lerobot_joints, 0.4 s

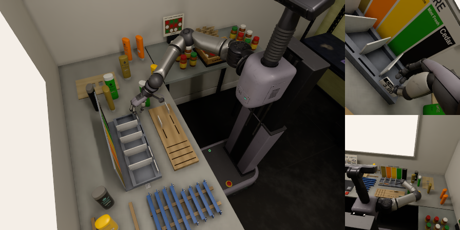R joints 86 64 76 101 -132 -41 56, 568 -226 69, 11 1 -99, 99 6 11, 14, tips 13 26 105, 20 52 105, 5 52 105, -8 33 55. Torso joints 808. Base. Camera 677 472 955, -24 -55 -80, -92 39 1
{"j1.pos": 85.8, "j2.pos": 63.7, "j3.pos": 75.9, "j4.pos": 101.3, "j5.pos": -131.9, "j6.pos": -41.3, "j7.pos": 56.4, "grip.pos": 17, "thumb_x.pos": 12.8, "thumb_y.pos": 25.7, "thumb_z.pos": 104.6, "index_x.pos": 20.1, "index_y.pos": 52.1, "index_z.pos": 105.2, "middle_x.pos": 4.8, "middle_y.pos": 52.2, "middle_z.pos": 104.7, "ring_x.pos": -8.4, "ring_y.pos": 33.4, "ring_z.pos": 55.0, "t1.pos": 808.1, "forward.pos": 0.0, "left.pos": 0.0, "turn_left.pos": 0.0}

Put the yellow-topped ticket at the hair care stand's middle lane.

{"j1.pos": 87.1, "j2.pos": 65.6, "j3.pos": 74.5, "j4.pos": 122.2, "j5.pos": -137.0, "j6.pos": -59.0, "j7.pos": 72.9, "grip.pos": 18, "thumb_x.pos": 13.1, "thumb_y.pos": 25.8, "thumb_z.pos": 104.7, "index_x.pos": 20.1, "index_y.pos": 52.2, "index_z.pos": 105.2, "middle_x.pos": 4.8, "middle_y.pos": 52.3, "middle_z.pos": 104.7, "ring_x.pos": -8.4, "ring_y.pos": 33.4, "ring_z.pos": 55.1, "t1.pos": 808.0, "forward.pos": 0.0, "left.pos": 0.0, "turn_left.pos": 0.0}
